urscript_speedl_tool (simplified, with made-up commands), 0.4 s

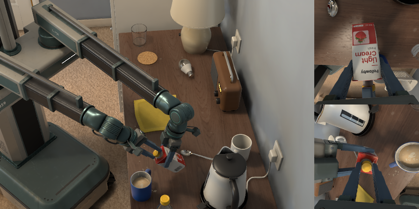R -9 1365 1047, 61 77 16, -70 62 -36, 26. L 25 1411 1058, -24 97 -6, 26 1 -97, 54. Camera 2302, 0 73 69, 100 0 0

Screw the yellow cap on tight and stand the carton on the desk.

right: speedl(in_tool([0.000, 0.000, 0.000, 0.00, 0.00, 0.00]), a=5)
right: rq_move(255)
left: speedl(in_tool([0.000, 0.000, 0.000, 0.00, 0.00, 0.00]), a=5)
left: rq_move(90)
